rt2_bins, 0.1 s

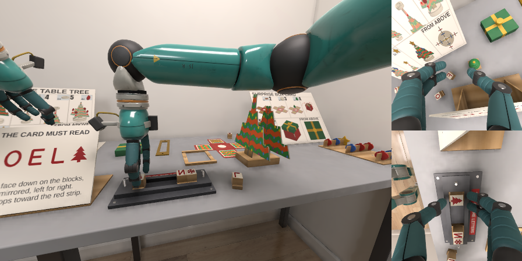R 485 49 46, 1 2 -100, 100 1 1, 37, tips 0 -28 145, 12 27 146, -12 27 146. L 615 313 170, 59 8 -80, -29 -91 -30, 39, tips 0 29 146, 12 -28 147, -12 -28 146. Base. Camera 190 -20 205, 96 -21 -21, -21 -98 0

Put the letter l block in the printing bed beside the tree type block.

0 127 121 137 132 120 124 179 128 128 128 128 128 128 128 128 128 128 128 128 128 128 128 176 128 128 128 128 128 128 128 128 128 128 128 128
